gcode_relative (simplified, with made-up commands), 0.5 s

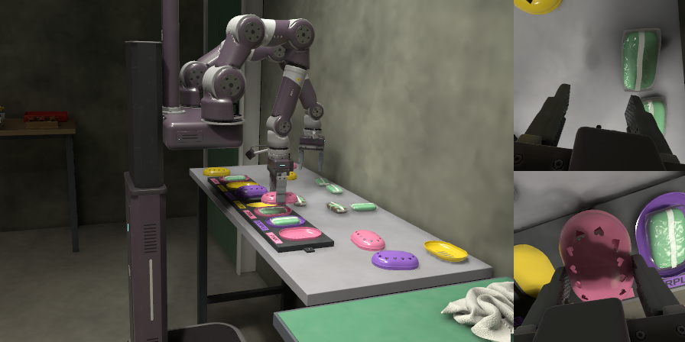R 245 -174 76, 1 -1 -100, -12 -99 0, 72. L 511 151 80, -1 1 -100, 87 -49 -1, 66. Base. Camera -327 -1597 520, 32 92 -23, 94 -33 3

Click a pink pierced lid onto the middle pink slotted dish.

T1 G91 G1 X-12.2 Y5.3 Z-18.9 A-0.3 B-0.2 C5.1 S69.2
T2 G91 G1 X45.9 Y-17.8 Z-0.5 A0.2 B-0.2 C12.0 S65.8
